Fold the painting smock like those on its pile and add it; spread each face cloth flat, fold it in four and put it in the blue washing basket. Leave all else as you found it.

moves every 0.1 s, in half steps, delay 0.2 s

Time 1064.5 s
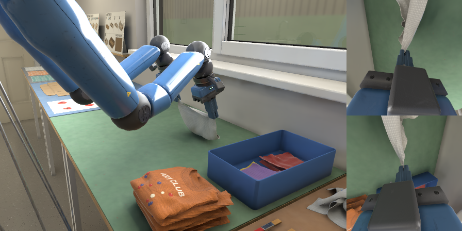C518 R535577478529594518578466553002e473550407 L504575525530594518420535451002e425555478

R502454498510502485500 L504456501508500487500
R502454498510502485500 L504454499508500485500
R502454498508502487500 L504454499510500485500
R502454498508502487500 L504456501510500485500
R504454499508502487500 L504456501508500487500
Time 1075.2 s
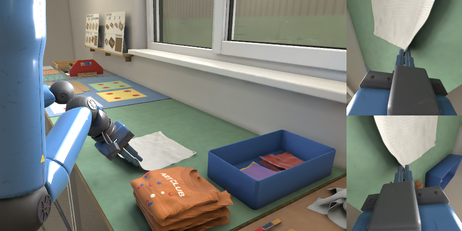C518 R473599436554578532566437541006e439566338 L443599485554578533434563459007e337555436

hold
R498500500498500502500 L496500499498500502500
R494500497497500504500 L492500497
R491500494497500504500 L491500494497500504500
R485500492497500506500 L487500490497500506500
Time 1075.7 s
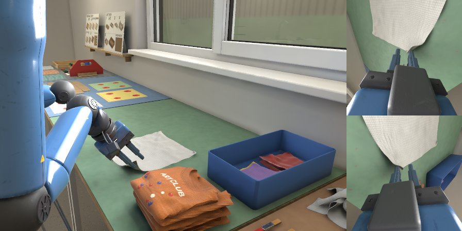C518 R472599436552579532567439542024e439566339 L443599484552579532433561459024e337555436

R482500489497500508500 L484498489497500508500
R480498487495500507500 L480498487495500507500
R478500486495500507500 L478500486495500507500
R480500487497500508500 L478500486495500507500
R482500487497500506500 L482500489497500506500
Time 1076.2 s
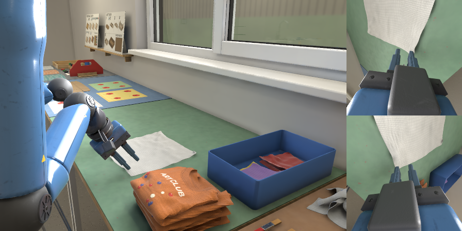C518 R468599433548583529570444544024e439566338 L439599482548582530430557457024e336554436

R485500492497500504500 L487500492497500504500
R491500494497500504500 L491500494497500504500
hold
hold
hold
